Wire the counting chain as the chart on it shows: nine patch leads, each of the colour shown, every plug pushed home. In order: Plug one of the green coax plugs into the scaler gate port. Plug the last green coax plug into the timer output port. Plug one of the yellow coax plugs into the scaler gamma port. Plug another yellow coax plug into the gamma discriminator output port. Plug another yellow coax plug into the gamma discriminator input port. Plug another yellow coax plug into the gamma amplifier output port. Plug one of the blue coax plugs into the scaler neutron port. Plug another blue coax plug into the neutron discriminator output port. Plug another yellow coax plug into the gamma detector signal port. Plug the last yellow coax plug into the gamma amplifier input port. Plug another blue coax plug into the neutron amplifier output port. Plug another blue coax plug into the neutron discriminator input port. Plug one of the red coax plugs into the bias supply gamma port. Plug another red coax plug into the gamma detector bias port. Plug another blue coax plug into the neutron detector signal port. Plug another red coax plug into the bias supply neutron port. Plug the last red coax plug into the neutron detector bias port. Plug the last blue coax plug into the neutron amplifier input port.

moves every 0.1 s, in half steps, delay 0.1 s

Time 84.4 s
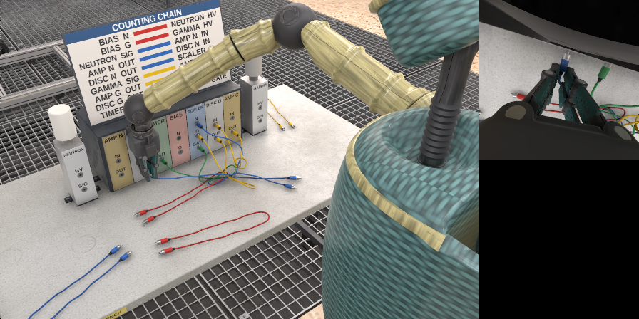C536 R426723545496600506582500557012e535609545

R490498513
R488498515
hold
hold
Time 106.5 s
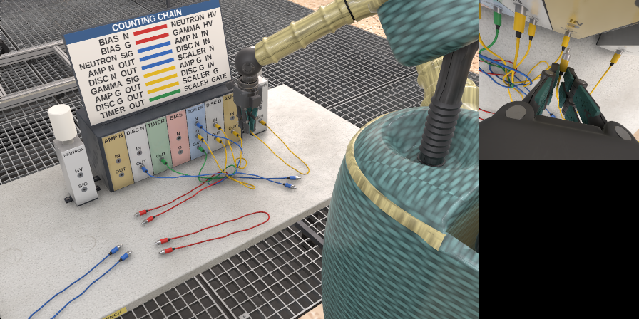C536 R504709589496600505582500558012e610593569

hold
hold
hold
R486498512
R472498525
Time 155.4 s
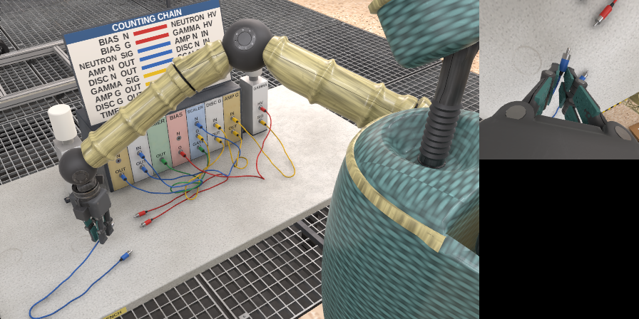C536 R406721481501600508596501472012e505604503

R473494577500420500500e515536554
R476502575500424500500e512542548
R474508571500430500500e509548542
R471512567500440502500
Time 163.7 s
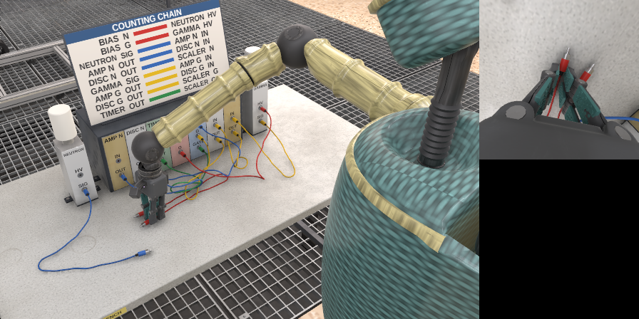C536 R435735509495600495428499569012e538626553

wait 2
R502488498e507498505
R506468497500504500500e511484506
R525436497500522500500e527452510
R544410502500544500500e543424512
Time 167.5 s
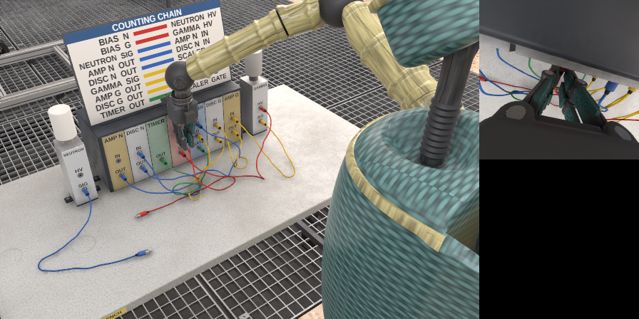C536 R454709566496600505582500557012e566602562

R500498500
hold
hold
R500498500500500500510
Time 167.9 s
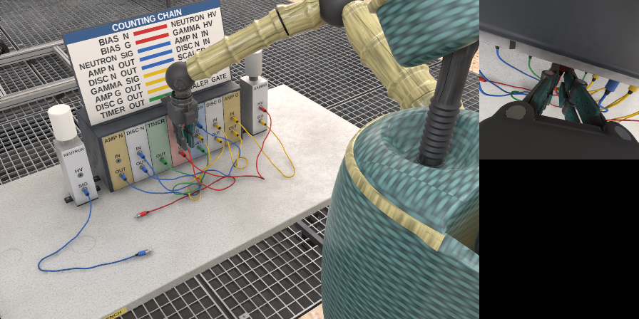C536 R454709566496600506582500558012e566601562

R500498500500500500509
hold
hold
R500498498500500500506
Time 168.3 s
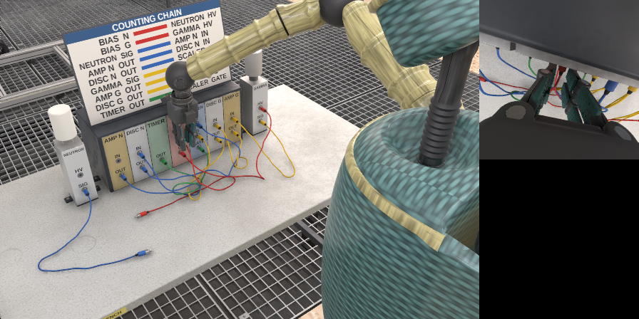C536 R454709566496600506582500558021e566601562

R500494498
R500488498
R500480498
R500474498500500500518e508492499
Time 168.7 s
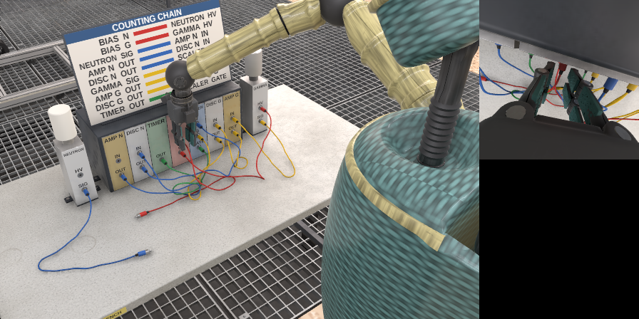C536 R455708566496600506582500558027e566600561

R502470498e510490499
R503466496e510484497
R501460496e512482498
R503462490
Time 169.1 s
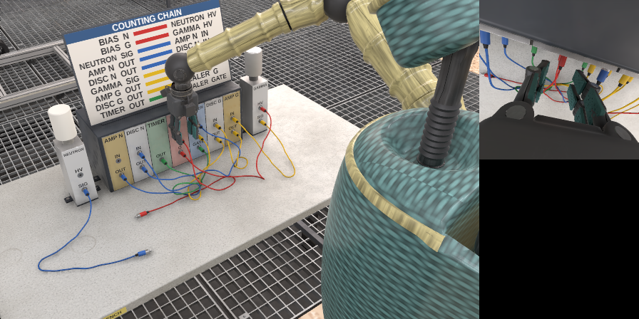C536 R455701566496600506582500558045e568598561

R506470485
R501486464500488500500
R489506432500464500500e487500494
R476520412502440500500e475514495
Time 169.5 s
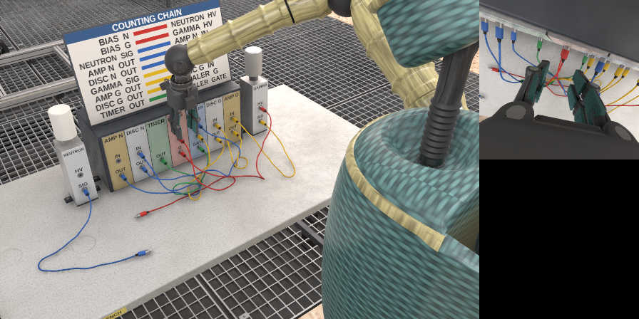C536 R455695562495600506580500560045e570594560

R466524411502424500500e466528497
R463524418500414500500e462538499
R460524424498410500500e460540497
R460526426498410500500e456542494
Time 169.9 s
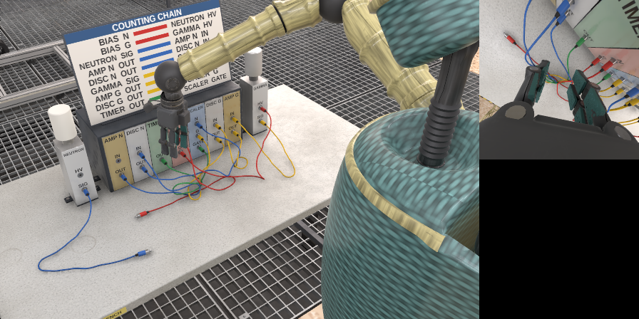C536 R448700543493600504536499593045e563599559

R457524428500412500500e453544492
R457524430500420502500e451542487
R458526434500432502500e452538483
R463526443500450500500e454534482
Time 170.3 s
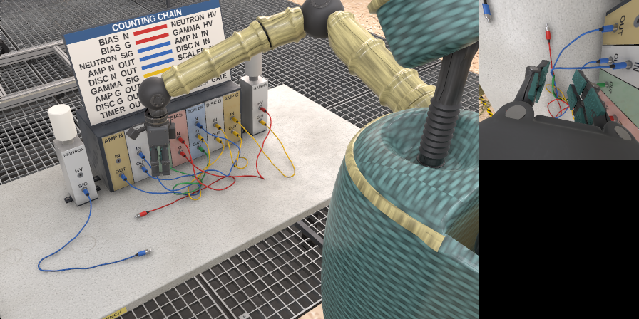C536 R439705527493600498472499596045e552608557

R470526456500470500500e460528482
R480524471500486502500
R492516487500496502500
R498510498
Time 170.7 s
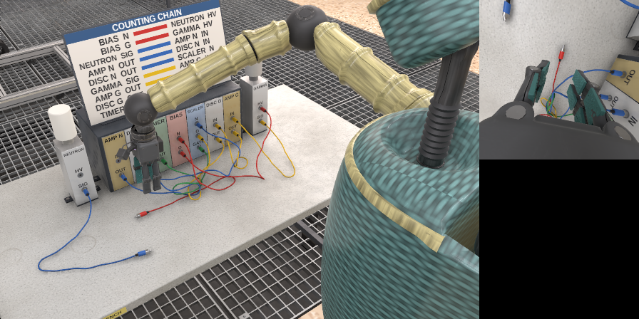C536 R432711518494600497447499585045e544614553

R500504500
hold
hold
hold
hold
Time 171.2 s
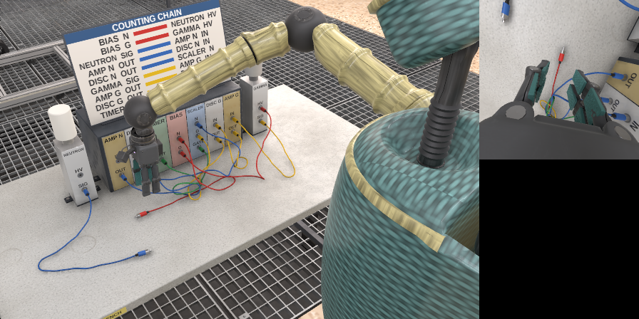C536 R431712517493600497447499585045e543615553

R500512498500502500473
R500524498500504500500
R498540498500506500500
R498552498500506500500e488530500
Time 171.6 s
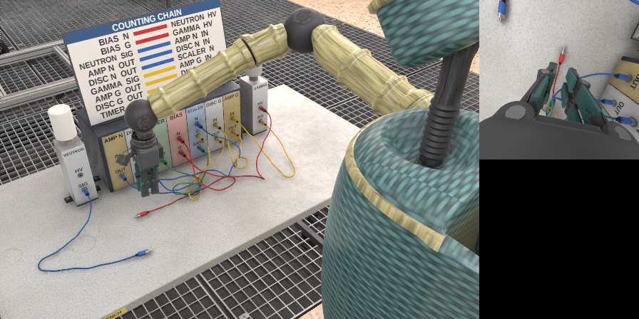C536 R431716517493600497449499586018e543615553

R499562496500506500500e490538503
R500564498e488536500
R500558500500502500500e488532498
R500548500
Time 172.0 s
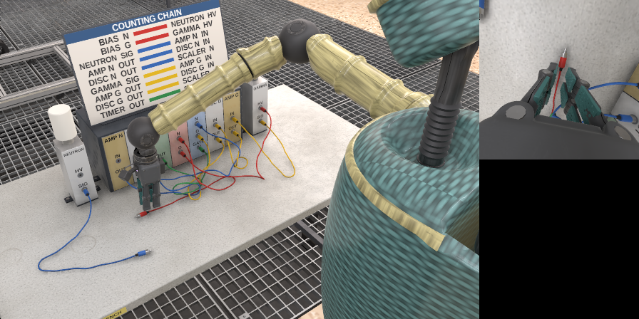C536 R431729517494600497452500588018e540623553

R500530500
R500516500
hold
R500504498500500500491
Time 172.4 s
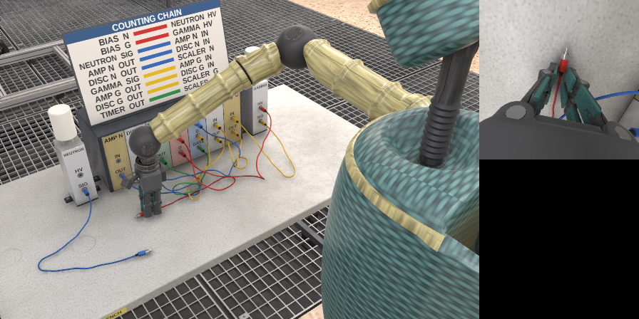C536 R431735517493600497452500588018e538626553

R500504498500500500491
R500504498500500500491
R500504498500500500494
hold
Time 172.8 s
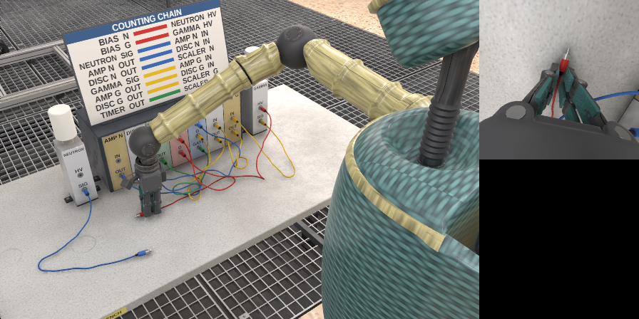C536 R431735517493600497452499588012e538626553

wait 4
R500502498
hold
hold
R501488496
R501470492500504500500
R501438476500524500500e507458495
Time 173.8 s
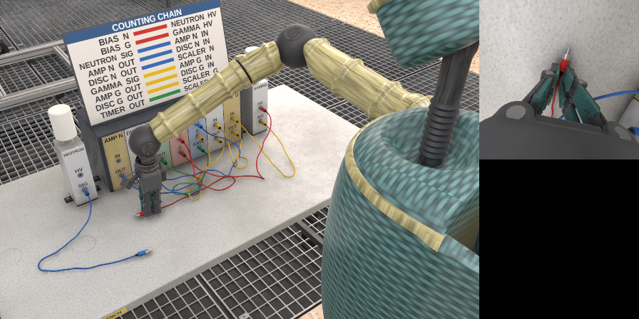C536 R431734516493600497453499588012e538626552

R497414459500548500500e502438484
R476414452500570500500e477432461
R448426453500584498500e455444442
R426446462498590498500e441460429
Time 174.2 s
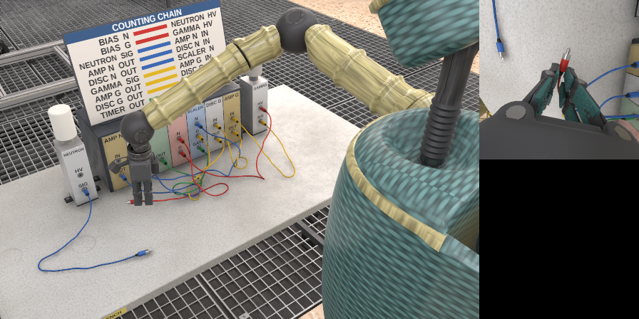C536 R428716508492600500493499600012e537613548

R417460475500592500500e436476425
R413472488500588500500e435494427
R413482500500580500500e437508429
R418492513502566502500e444520438
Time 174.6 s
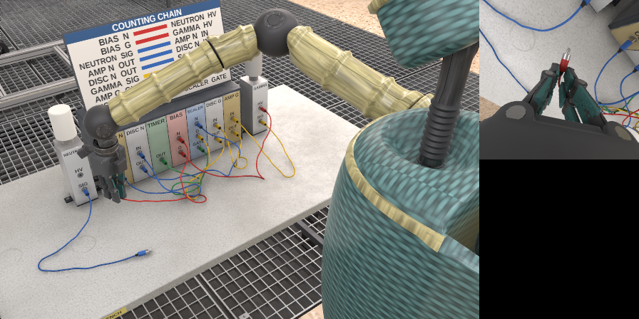C536 R409708504495600504557500582012e523608532

R426500522502552502500e452532449
R445504531500534502500
R463508531500516502500
R481506524
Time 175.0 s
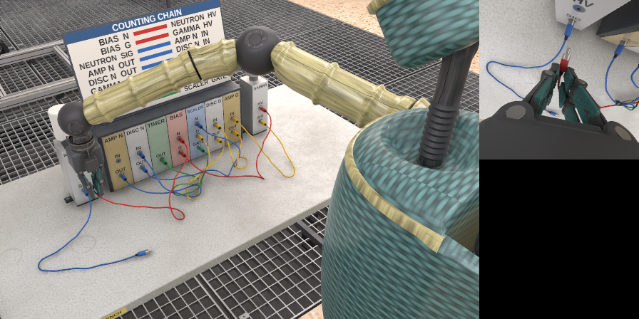C536 R395708509496600505581500558012e512615521

R492504513
R497500506502500500500
hold
R500500500
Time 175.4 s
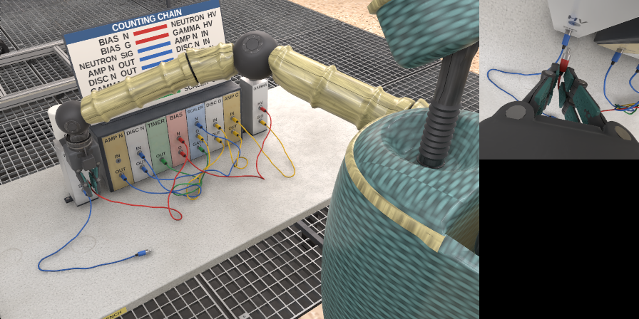C536 R393709512496600506582500557012e510617520

hold
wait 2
R484500516
R472500528
R474502525
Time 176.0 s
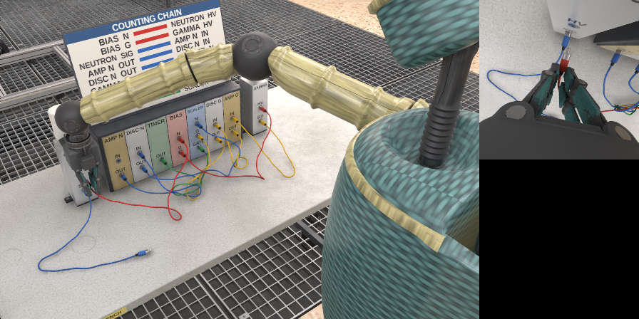C536 R392709513496600506582500557012e509619519

R486500516
R492498511
R492498511
R492500511
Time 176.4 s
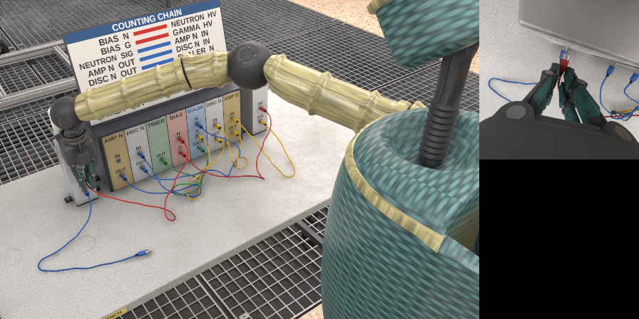C536 R388709518496600506582500557012e507622516

R490498511e498512500
R490498513
R490500515
R490500513
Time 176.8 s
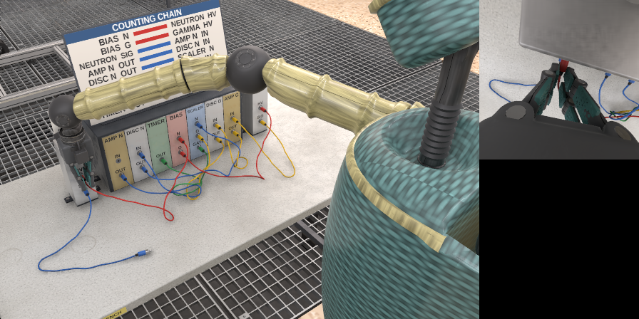C536 R387709519497600505582499557012e506625516

hold
R497498504
R500500500
hold
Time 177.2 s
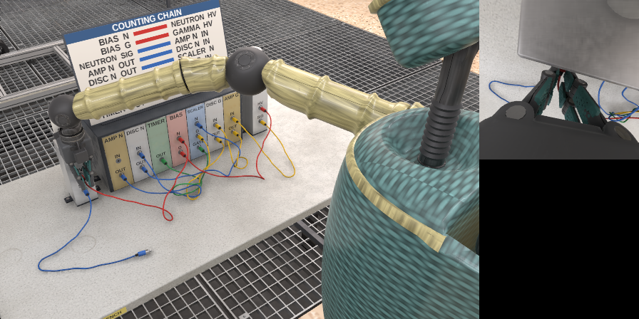C536 R386709520497600505582499557012e505625516

hold
R500498500500500500510
R500498500500500500509
hold
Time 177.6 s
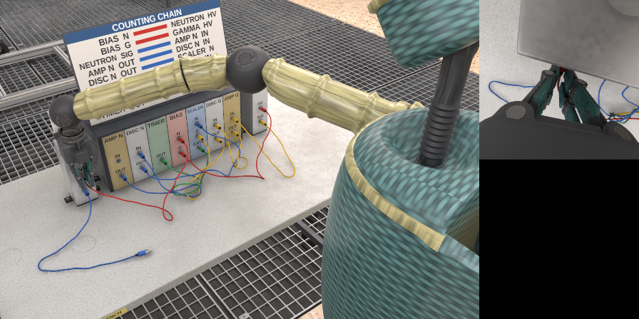C536 R386709520496600506582500558014e506625516

hold
R500498498500500500505
R505490493
R512480484500504500500
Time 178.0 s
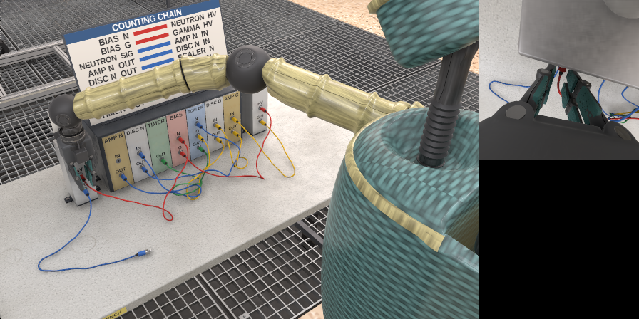C536 R386709519496600506582500558022e506625516

R531466462500518500500
R548458442500536500518e530426514
R560470431502556500500e529424508
R565490424500570500500
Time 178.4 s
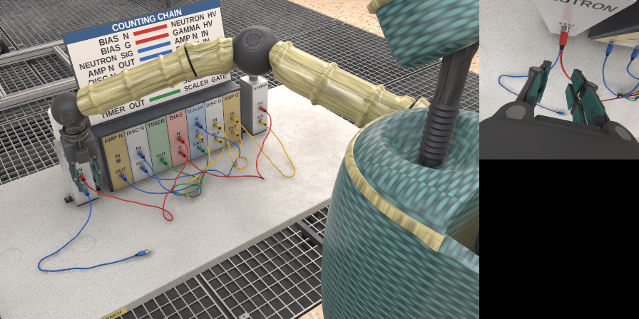C536 R394702510497600507591500540045e510613518

R563508426498576500500
R558516431498580498500e509448477
R557524433500582498500e504458472
R557532435500580498500e501460466
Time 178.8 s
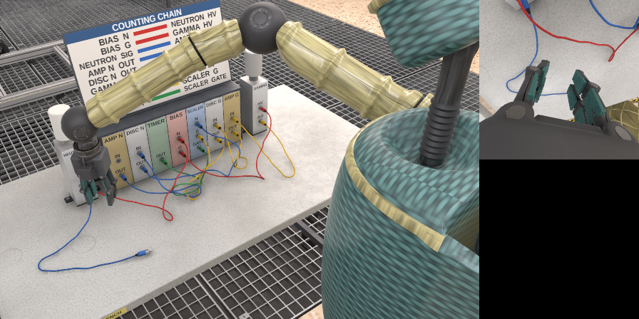C536 R407704494500600507599501483045e514599515

R555538435498576498500e497464461
R555540437500574500500e495466459
R550544442500562500500e493476461
R543546449500550498500e490488466
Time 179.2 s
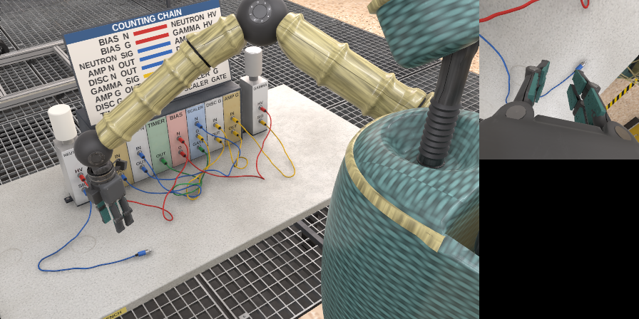C536 R419712479504600506574501432045e513590506

R533544462498532498500
R522538475498516500500
R512526489
R504514497
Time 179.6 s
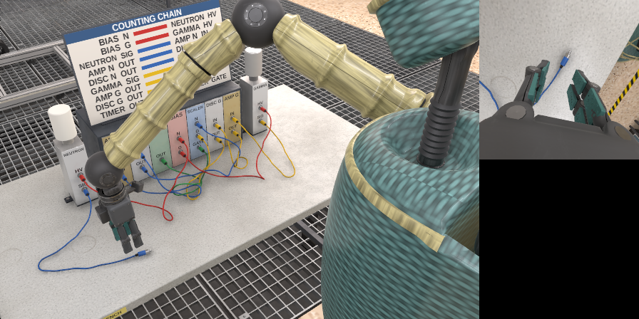C536 R425721472506600505558501418045e511589501

R500504498500500500500
hold
hold
hold
hold
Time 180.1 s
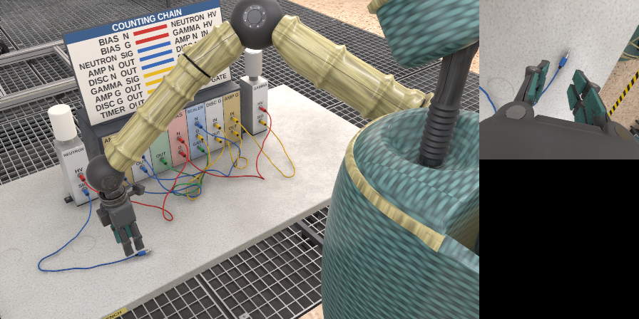C536 R425722472506600505558501418045e510589500

R501522496500500500491
R503542492e486524496
R503552494e484532500
R502548500
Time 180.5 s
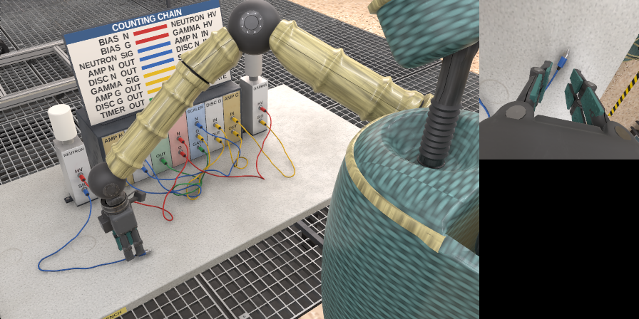C536 R426728471506600505558500418036e509592499

R502536500
R500520498
R500508498
hold
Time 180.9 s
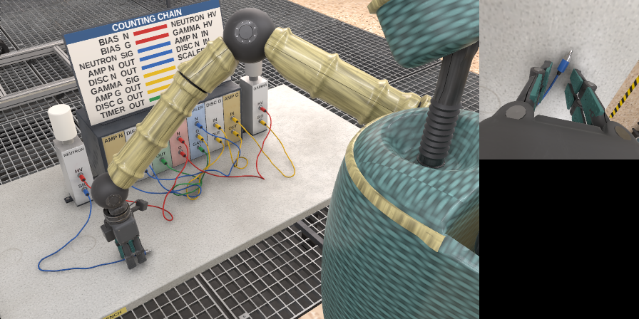C536 R426735471506600505558501418036e506597499

hold
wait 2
R500504500500500500490
R500504500500500500490
R500504500500500498490
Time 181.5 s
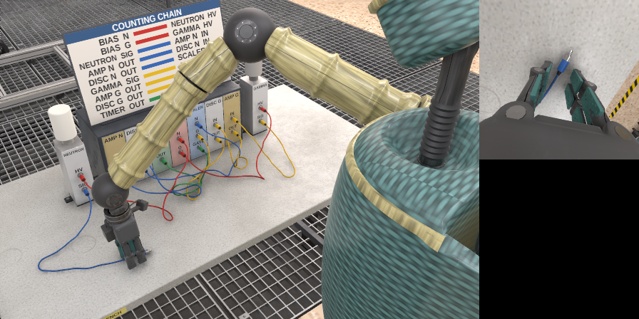C536 R426735471505600504558501418036e506597499

R500504500500500498480
hold
hold
hold
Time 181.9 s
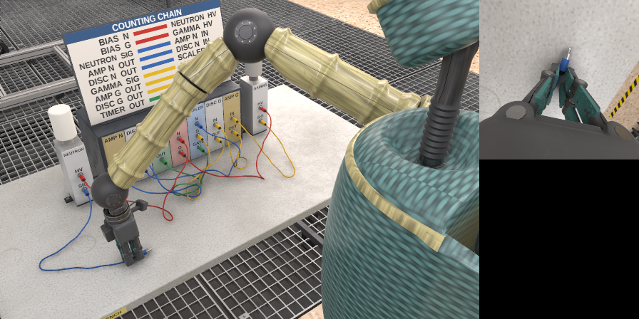C536 R426735471505600504558500418012e506597499

hold
hold
R502502500
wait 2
R502488500
R501472504500496500500
R500442518500480500500e525470524
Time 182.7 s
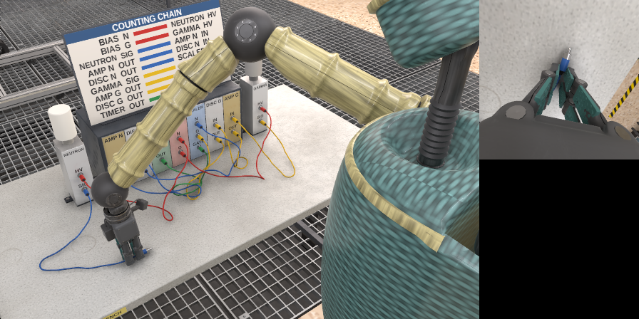C536 R426733471506600504558500419012e506596499

R499420538500462500500e538466546
R499424566500442500500e545478567
R497438584500428500500e546494579
R494454590500420498500e545508583
